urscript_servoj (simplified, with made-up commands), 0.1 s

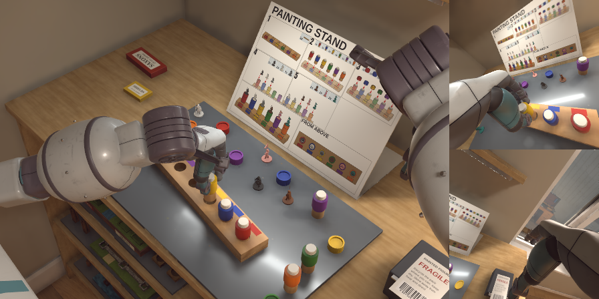R joints 105 55 -91 115 54 -74 72, 705 -207 400, 12 1 -99, 99 -10 12, 119, tips 21 -14 152, 30 130 154, 6 130 155. L joints 24 28 -31 123 -1 -103 63, 566 180 103, 1 -1 -100, -86 -51 -1, 23, tips 22 -35 153, 34 -78 155, 9 -78 155. Torso joints 561. Camera 55 -473 997, 46 55 -70, 76 -65 0
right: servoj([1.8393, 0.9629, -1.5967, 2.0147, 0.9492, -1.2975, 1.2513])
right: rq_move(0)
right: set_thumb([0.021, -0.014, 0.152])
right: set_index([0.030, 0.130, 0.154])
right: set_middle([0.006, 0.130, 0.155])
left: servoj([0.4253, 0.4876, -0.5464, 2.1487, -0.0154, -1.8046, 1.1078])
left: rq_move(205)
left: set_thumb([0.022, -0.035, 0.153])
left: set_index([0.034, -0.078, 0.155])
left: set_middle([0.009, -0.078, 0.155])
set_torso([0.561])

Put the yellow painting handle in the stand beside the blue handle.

left: servoj([0.4092, 0.4885, -0.5487, 2.1348, -0.0257, -1.7742, 1.1156])
left: rq_move(237)
left: set_thumb([0.024, -0.051, 0.149])
left: set_index([0.033, -0.070, 0.153])
left: set_middle([0.009, -0.072, 0.151])
